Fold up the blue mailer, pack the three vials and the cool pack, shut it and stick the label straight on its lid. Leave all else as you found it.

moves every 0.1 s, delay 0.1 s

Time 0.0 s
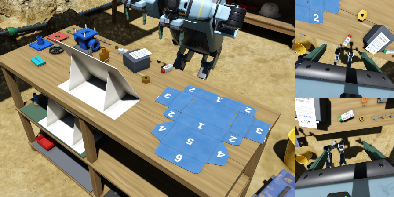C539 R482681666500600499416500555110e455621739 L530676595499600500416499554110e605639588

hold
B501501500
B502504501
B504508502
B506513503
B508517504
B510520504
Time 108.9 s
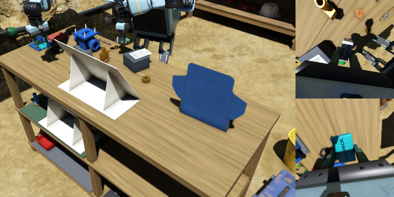C539 R350697622500600500433500426055e365639697 L463702640500600500509500600027e533628618

R564484500500492499500 L503499460499469500500e511496498
R564484500500493500500 L502498460500469500500
R564484500501493500500e508486491 L502498460500470500500
R564485500501493499500e511486485 L503500460499470500500
R564484499500493499500e513486483 L503499460499470500500
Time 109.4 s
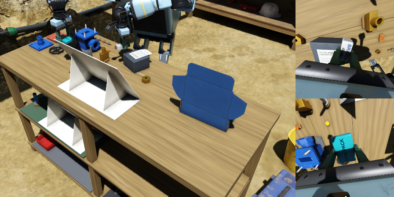C539 R385688622499600500444499417055e366633697 L464701619500600501452500588027e539628616

R563484500500493499500e516487479 L503498461499470500500
R563484500500493499500e519485478 L503498461499470500500
R559485500500493499500 L502499464500472500500
R536491500 L501499478500483500500
R512497500500498500500 L501499492499494500500
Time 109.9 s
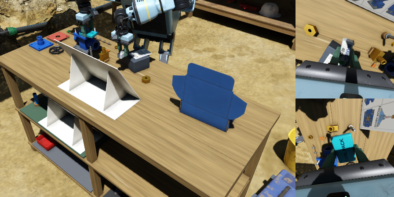C539 R419680623500600500455500411055e375625686 L466700597500600501412500548027e539630616

L499500500
hold
hold
hold
L501500500
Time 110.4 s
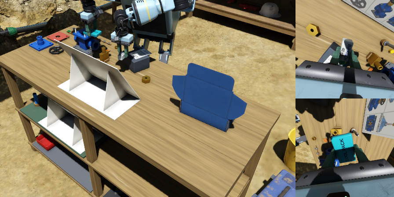C539 R422679623500600500457500410055e377624685 L467700596500600500410500543027e539630616

R499500500
hold
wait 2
B500501500
B501503500
B501506499
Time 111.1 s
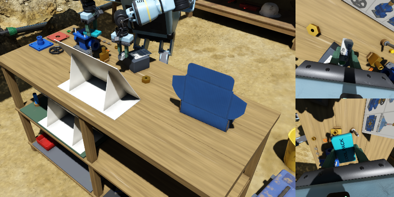C539 R422679623500600500457500410055e377624685 L467700595500600500410500543027e539630615

L501500500 B502508499
B502510499
B503512498
B503515498
B504517498
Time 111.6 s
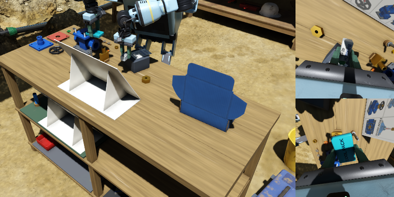C539 R426679620500600500456500410055e381624683 L471700593500600500410500544027e543630613

B504519497
B504520497
B505522497
B506524497
B506526496
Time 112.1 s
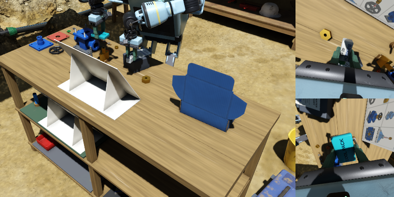C539 R435679615500600500455500410055e389624679 L479700588500600500411500545027e551630607

B506528496
B506530496
B507531496
B507532496
R500500499 B507533496
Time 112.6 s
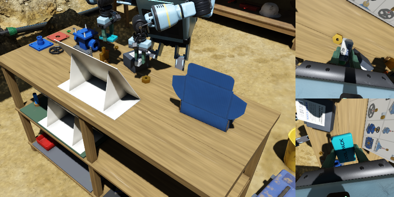C539 R447679608500600500454500411055e403624672 L492700579500600500411500546027e563630598

B508535495
B508536495
B508537495
B509537495
B509538495
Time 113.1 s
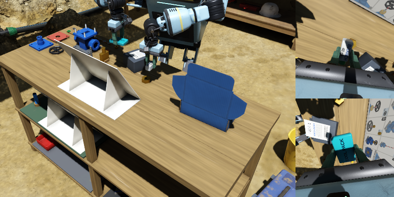C539 R462679598500600500452500412055e419624664 L506700569500600500412500548027e578630587

B509539495
B508539494
B508539494
B509540495
B509540495
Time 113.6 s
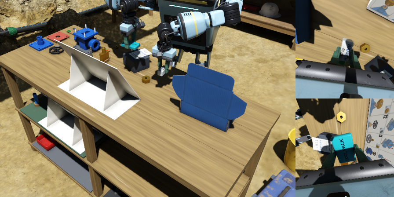C539 R479679588500600500451500413055e436624654 L522700558500600500413500549027e594630574

B509540495
B509540495
B509539494
B509538494
B509538495
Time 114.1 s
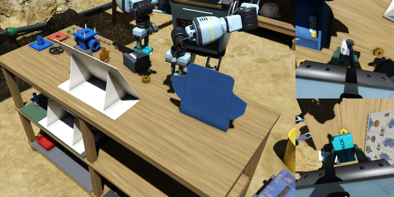C539 R495679577500600500449500414055e454624644 L537700546500600500414500551027e610630560

B508538495
B508537495
B508536495
B508534495
B507533496
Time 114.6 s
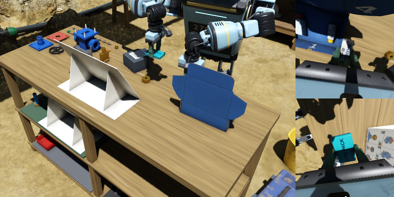C539 R510679566500600500447500415055e470624634 L552700534500600500415500553027e625630547

B507532496
B507531496
B507530496
B506528496
B505526496
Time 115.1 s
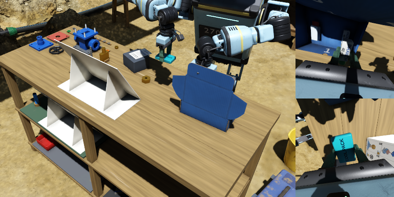C539 R522679557500600500446500416055e484624625 L564700524500600500416500554027e637630536

B505524497
B505522497
B505520497
B504518497
B504516498
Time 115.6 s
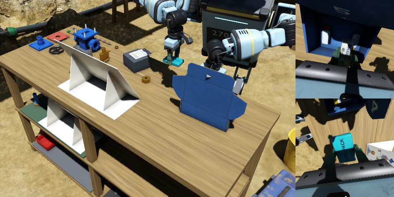C539 R531679550500600500445500417055e494624618 L572700517500600500417500555027e646630528

B503515498
B502513499
B502510499
B502507499
B501505499
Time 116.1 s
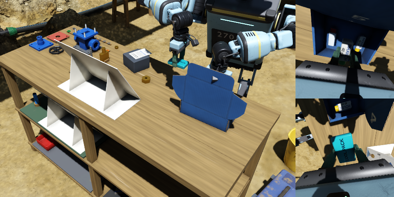C539 R536679546500600500444500417055e500624614 L577700513500600500417500556027e651630523

B501503499
hold
hold
hold
hold
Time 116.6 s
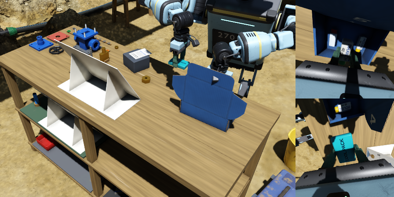C539 R537679546500600500444500417055e501624614 L577700512500600500417500556027e652630521

hold
L490517505
L481536509
L485549507
L494549502e489525501
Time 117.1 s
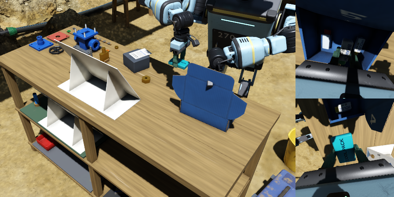C539 R537679546500600500444500417055e501624614 L572710515501600500417500556027e647635522

L500538500
L501524500500500501512
L500512501
L500504500
hold
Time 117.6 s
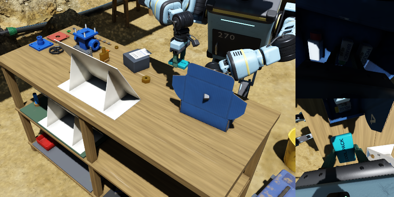C539 R537679546500600500444500417055e501624614 L572726515500600500417500556039e644645522

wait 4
L499499501
hold
hold
hold
L500475500500502501500
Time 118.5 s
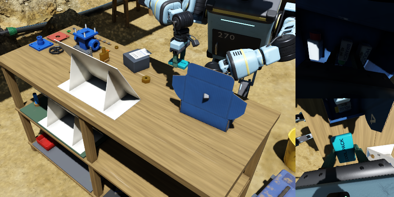C539 R537679546500600500444500417055e501624614 L572725515500600500417500556039e644645522

L500450499500504502500e510471499
L506445496501506503500e519468497
L514455494501508504505
L528470486502513507500
R502501498 L541482479502517509509
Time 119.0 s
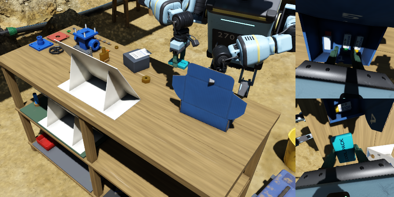C539 R537679546500600500444500417055e501624614 L576702513494600501424495565044e652633521

R513508488 L548490476502519510500e565501485
R525516478 L550492476502520510500e564504491
R529520474 L551492476503520510500
R529520473 L551493476503520510500
R529520473 L551492477502520510500
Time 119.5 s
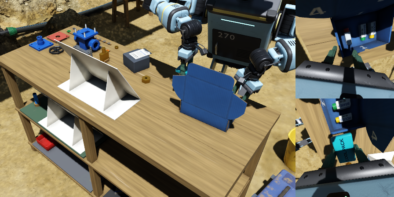C539 R547686537500600500444500417055e507626604 L603697500476597510455480587048e686634515

R529520474e525508470 L551492477502520510500e548512507
R529519474e526508472 L551492476502520510500e541510509
R529519474e528510473 L547492478502519509500
R529520474 L529495487501512505500
R527519475
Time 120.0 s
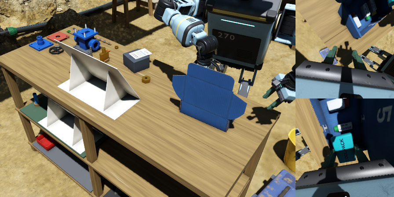C539 R563698522500600500444500417055e521632588 L630693489465591523492473596048e712642519

R516510485499499500500 L499499500500501500500
R505504496
R500499500
hold
hold
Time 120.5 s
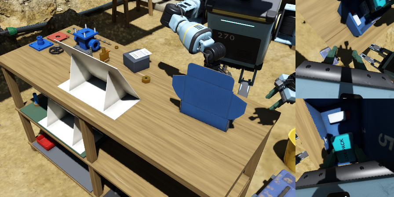C539 R569701517500600500445500417055e529636581 L631692488465591524494473596048e713643519

hold
hold
R499500501
hold
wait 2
R500522501
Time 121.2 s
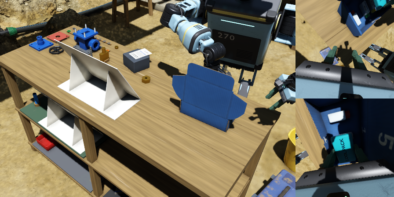C539 R569701517500600500445500417055e529636582 L631692488465591524494473596048e713643519

R500543502e500521496
R500541501e501518497
R500525499500500500511
R500513501
hold
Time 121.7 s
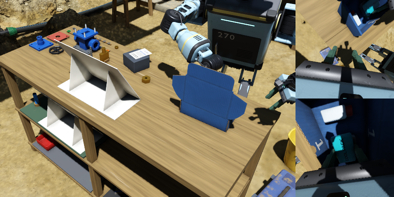C539 R569717517500600500445500417061e529644580 L631692488465591524494473596048e713642519

hold
hold
hold
R500474500499500499500 L486495488497500512497
R496450501497501496493 L471490475494501525492
R484451509493501490500e466478527 L466487471493501530500
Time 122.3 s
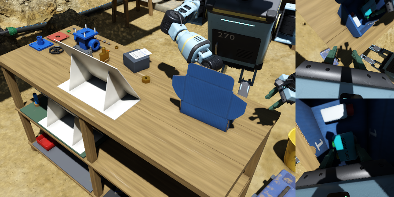C539 R569714517500600500445500417066e528642581 L628691486459588522496474597045e713643519

R471468518490500485486e448492543 L465487471493500530495
R461479524488500480500e439506558 L465486471493500530500
R456485527486500478491e441517567 L467486472493501529495
R454485525485500477500e451523569 L467485473493501530500
R455483521485500477500e463526567 L467486475493501529500
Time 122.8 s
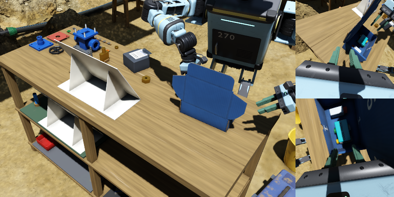C539 R552696527529594480444500417041e501640606 L610684470418556513508490599031e710655517

R458475506485500477500e478523549 L464493485495503520500e465530495
R461470491485500478500e490520527 L461502497498506509500e457521495
R468466476485500478500e498517505 L472504502500505503500
R478467467486500480500
R503483466491500488500
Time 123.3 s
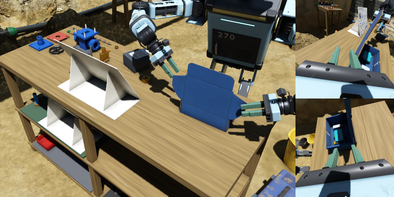C539 R530681527564564457444500417041e490652627 L592681464406531516517500599031e692667515

R527502468497500496500
R538514469500500499500e514506468
R538516471e515504469
R525510482e510502481
R510504494
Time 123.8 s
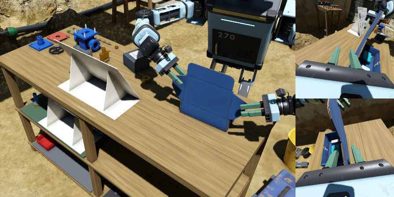C539 R542681510571553453445500417041e497656612 L593681464406531516517500599031e692667515

hold
hold
R499501500500500500460 L499500501
R499500499500500500460 L498499502500500500505
R500500500500500500465 L500499503
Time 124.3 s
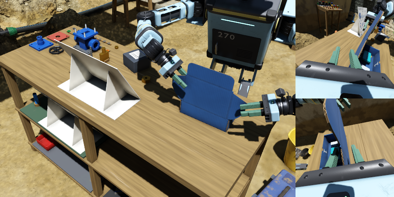C539 R544682508571553453444500417035e498657611 L592682464406531516517500599031e692667515

L501499504500500500510
L504500507500501500500
L506500511500502500516
L505500515500503500500
L503500517500505500506
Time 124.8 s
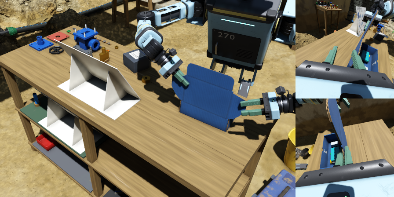C539 R545682508571553453445500417002e498657611 L594681467406531517518500598046e696668515

L498500521500507500500
L492500525500509500503
L484500527500511500500
L477500524501512500500
L476500519501511500500e472497496
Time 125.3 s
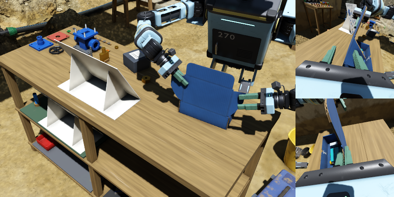C539 R544682509571553454446500416003e498657610 L592681478410531530532501595054e696669516

L477500515500511500486
L480499511500510500500
L482499508500509500466
L487499503500508500500
L492500500500507500480
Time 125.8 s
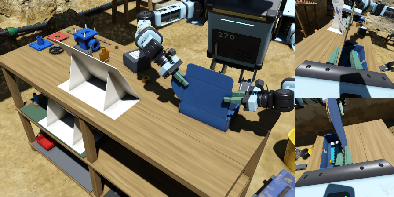C539 R544682508570553453444500417002e498657611 L581681485418531548550500587027e680667514

L495500499
hold
hold
R501500500500500500515 L498500500500500500500
hold
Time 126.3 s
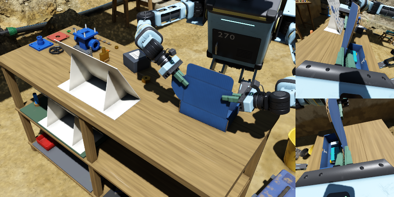C539 R544682508570553453444500417002e498657611 L580681485421531553556500583007e673666514

hold
hold
R497498502500500500504
R488491508
R478482514500500500496
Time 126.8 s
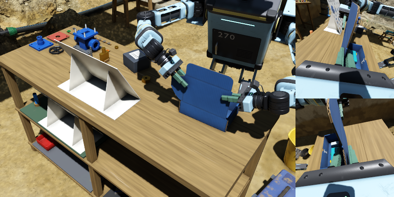C539 R544681508570553453444500417021e498657611 L579681485421531553556500583007e672666515

R471477518500500501500
R470476517501499502488e493485514
R474486506502499502500
R480499494502500502495
R492517492
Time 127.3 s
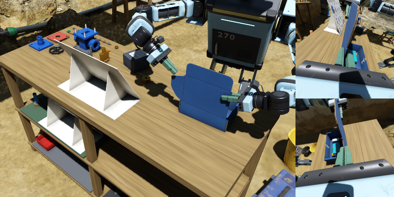C539 R530671515569555454445500417002e494651617 L579681485421531553556500583007e672666515

R503529496
R511528506
R515517514499500500500e493506516
R517508518e492501518
R521504517499500501500e493499517
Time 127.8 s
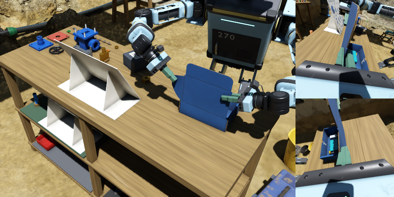C539 R531682516569556454444500417000e494656618 L579681485421531553556500583007e672666515

R527504513498500502500e495499513 L501500501498499502497
R532505510497499503500e497499508 L502500503495499504504
R532506507496499503500e498499505 L504501507492498506500
R529508506495499504500 L506502510488497509500
R522510508494499505500 L509503513485498511500
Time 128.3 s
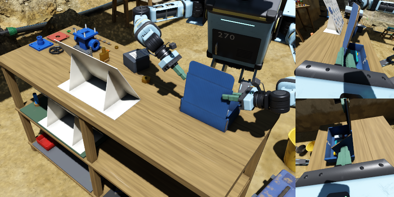C539 R545684522566556450444493417000e491656625 L581681487421531552557509582008e677668514

R515512510493500505500 L511505517482499513500
R512514512493500504500 L511508517481499514500
R510516512494499504500 L510509517482500514500
R507518511494499504500 L509511516482500514500
R504516511495500505500 L509512515482500513500e524517511
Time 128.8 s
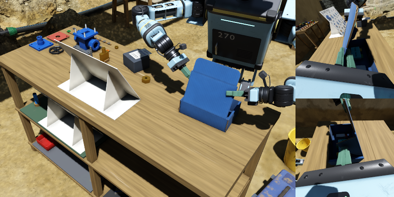C539 R553691528562555444446478419000e489657630 L586684496413528541549547573007e696677518

R496498517498503511500 L507512512485500511500e519514510
R491476522500505519500 L505510509488500509500e513512509
R495460516501507525500 L504509507491500507500e509511507
R504455505501509527500 L503507504494500505500
R522461491499511526500 L502505502496500504500
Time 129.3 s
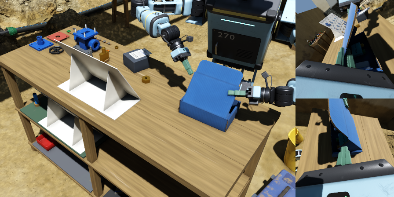C539 R552685537542566438449460424000e488645636 L590690502408522534538573557007e706684523

R538471481497512525500
R548483475496511522500
R552491472496510518500e553478424 L500501499500500501500
R553497470495508515500e561486430
R552500469495507513500e565488441
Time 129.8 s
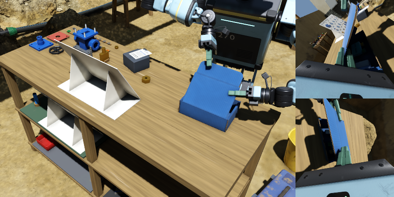C539 R573672528497572430457436436000e507626604 L591691502408521533536576553007e707686524

R545502473496505510500e559492456
R536503479497503506500e547498470
R520503488498502503500
hold
R500500499
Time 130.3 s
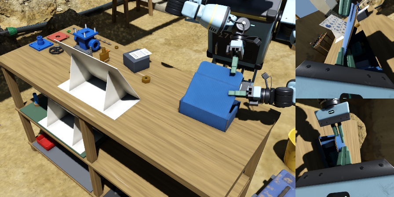C539 R594672516480565427463426445000e535623583 L591691502408520533536577553007e706686524

hold
R500501500500499500510
R502507504499499501507 L500502500499500502500
R503514509497499502514 L501503501497500502500
R503518508496499503500 L501502500498500502500
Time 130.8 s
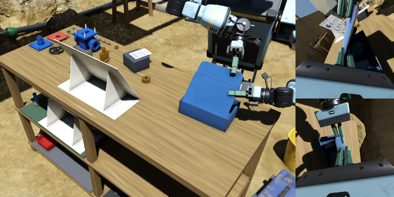C539 R594673516480564426464425445004e535623583 L591691502408520533536577553007e707686524

R501521505495500503519 L500500499
R498523500496500503500 L500498499500499501500
R495524496497500503514 L500498499500499502500
R493525493e503512495 L501499502499500503500
R493527492500500501505e502512495 L501499502498501503500
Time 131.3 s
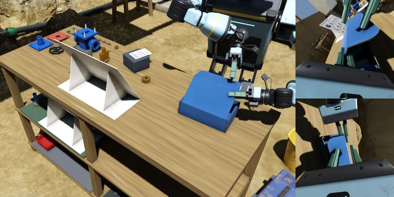C539 R595683517477555420468418452039e537628580 L591693503407520532534580550007e707687525

R492521490 L502500502497501503500
R492515490 L501500502497500503500
R492509491 L501501502498500503500
R493505492 L501502503498501502500
L501502503
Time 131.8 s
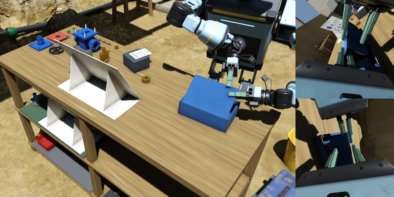C539 R592692513477555420469418452044e536633579 L591694503406517530530584545007e709690526

R497501497500501500497
hold
hold
hold
hold
R499507499500499501496 L503507505494501504500
